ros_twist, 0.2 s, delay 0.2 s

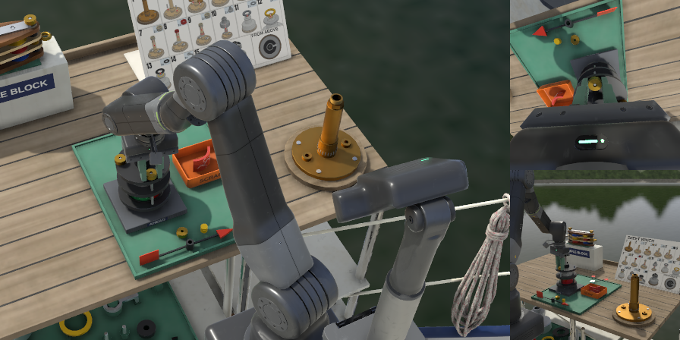R 527 88 162, 0 0 -100, 15 99 0, 23. Base. Camera -602 515 1580, 56 -34 -76, -46 -89 6

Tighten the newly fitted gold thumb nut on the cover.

twist: {linear: {x: 0.000, y: 0.000, z: 0.000}, angular: {x: 0.00, y: 0.00, z: -2.26}}
gripper: {position: 0.000}
cmd_vel: {linear: {x: 0.000, y: 0.000}, angular: {z: 0.00}}
